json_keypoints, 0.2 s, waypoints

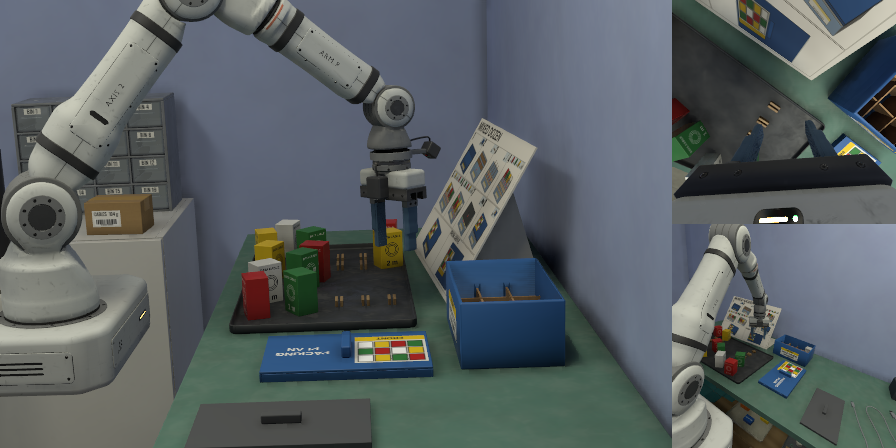R 594 167 116, 2 -5 -100, 68 -73 5, 60. Base. Camera 572 -1500 520, -4 98 -22, 100 4 -4
{"arm": {"points": [592.1, 172.4, 236.0, 567.0, 195.7, 114.3, 621.5, 137.7, 118.0]}, "base": [0.0, 0.0, 0.000]}

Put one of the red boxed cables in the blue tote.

{"arm": {"points": [557.1, 214.4, 234.5, 528.3, 235.4, 113.2, 589.8, 184.8, 116.0]}, "base": [-0.8, 0.0, 0.000]}
